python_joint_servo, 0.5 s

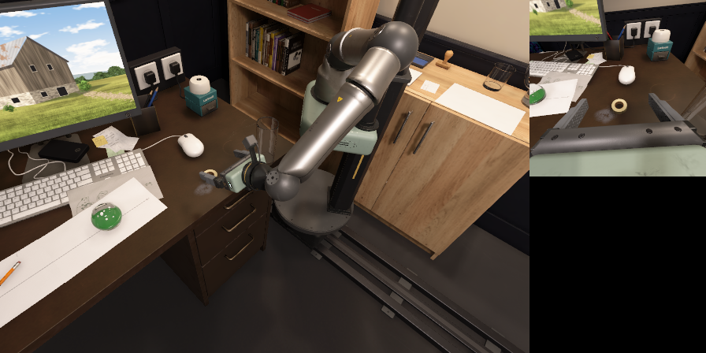R joints -102 60 -38 88 -32 67 127, 337 454 849, 76 -50 -41, -55 -84 1, 110. Torso joints 447. Base. Camera 165 989 1418, 7 -67 -74, -98 -17 6
arm.servo_j([-1.784, 1.048, -0.664, 1.543, -0.555, 1.165, 2.214])
arm.gripper.move(0.110)
torso.move(0.447)
base.move(0.000, 0.000, 0.000)

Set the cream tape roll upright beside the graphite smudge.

arm.servo_j([-1.792, 1.038, -0.665, 1.535, -0.554, 1.188, 2.205])
